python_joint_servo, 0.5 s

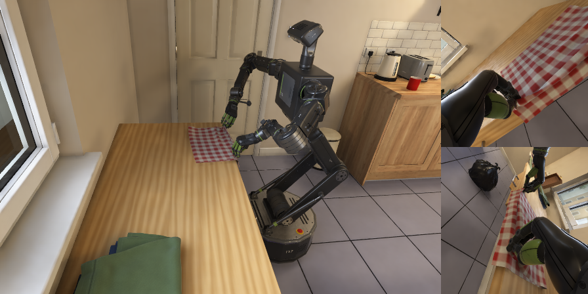R joints 85 73 -122 127 -102 12 136, 359 -174 821, 39 13 -91, 5 99 16, 0, tips 14 57 117, 22 46 122, 3 59 127, -13 49 122, -28 52 109. L joints 72 51 -118 141 -4 -83 104, 362 142 824, 26 -4 -96, -96 10 -26, 0, tips 12 -54 118, 21 -54 125, 4 -59 126, -12 -50 122, -28 -52 109. Torso joints 391. Base. Camera 690 1320 1574, -17 -85 -51, -99 16 5
right.servo_j([1.492, 1.272, -2.126, 2.214, -1.781, 0.213, 2.372])
right.gripper.move(0.000)
right.move_thumb(0.014, 0.057, 0.117)
right.move_index(0.022, 0.046, 0.122)
right.move_middle(0.003, 0.059, 0.127)
right.move_ring(-0.013, 0.049, 0.122)
right.move_little(-0.028, 0.052, 0.109)
left.servo_j([1.254, 0.885, -2.061, 2.461, -0.075, -1.442, 1.819])
left.gripper.move(0.000)
left.move_thumb(0.012, -0.054, 0.118)
left.move_index(0.021, -0.054, 0.125)
left.move_middle(0.004, -0.059, 0.126)
left.move_ring(-0.012, -0.050, 0.122)
left.move_little(-0.028, -0.052, 0.109)
torso.move(0.391)
base.move(0.000, 0.000, 0.000)

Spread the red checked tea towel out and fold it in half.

right.servo_j([1.490, 1.272, -2.125, 2.215, -1.785, 0.215, 2.378])
right.move_thumb(0.020, 0.076, 0.104)
right.move_index(0.019, 0.035, 0.116)
right.move_middle(0.005, 0.043, 0.118)
right.move_ring(-0.013, 0.050, 0.122)
left.servo_j([1.255, 0.888, -2.060, 2.465, -0.069, -1.442, 1.817])
left.move_thumb(0.020, -0.076, 0.104)
left.move_index(0.019, -0.034, 0.115)
left.move_middle(0.005, -0.045, 0.119)
left.move_ring(-0.012, -0.051, 0.122)
left.move_little(-0.027, -0.052, 0.109)
